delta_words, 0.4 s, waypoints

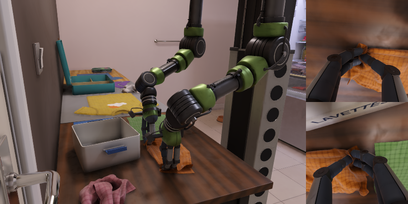R -15 405 831, -5 100 -2, -34 0 94, 0, tips 0 -17 143, 12 -4 143, -12 -3 143. L 52 405 640, -5 100 -2, -33 0 94, 0, tips 0 16 143, 12 4 144, -12 4 142. Base. Camera 425, 0 28 96, 100 -1 0

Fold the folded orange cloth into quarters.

R left 7 down 1 away 20 tipaway 0 open 19t500499502i500522503m500521503 L right 8 down 1 near 20 tipaway 0 open 20t500503503i500478503m500479504 B500500500
